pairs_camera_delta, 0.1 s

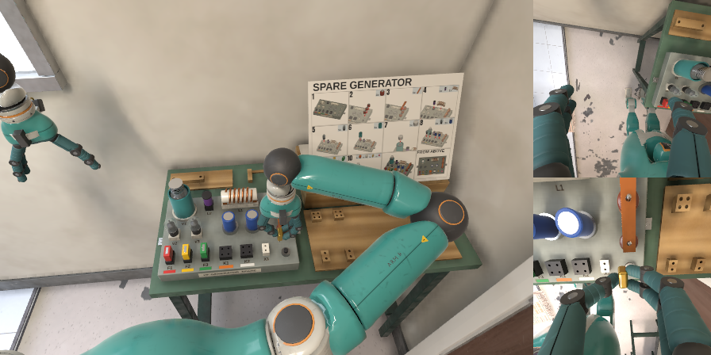R 32 134 787, 1 66 75, 100 -8 5, 6, tips 0 -11 144, 12 13 146, -12 13 146. L -457 -21 704, 1 66 75, 99 -13 11, 126, tips 0 75 145, 12 -74 147, -12 -74 147. Base. Camera 1621, -1 -66 -75

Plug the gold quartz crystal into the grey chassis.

R: position x=-24 y=+11 z=+5 rotation rx=-0.1 ry=-0.1 rz=+0.2 grip=-6 thumb thumb_x=+0 thumb_y=+28 thumb_z=-18 index index_x=+0 index_y=-24 index_z=-12 middle middle_x=+0 middle_y=-24 middle_z=-12 | L: position x=+0 y=+0 z=+0 | base forward=+0 left=+0 turn_left=+0.0
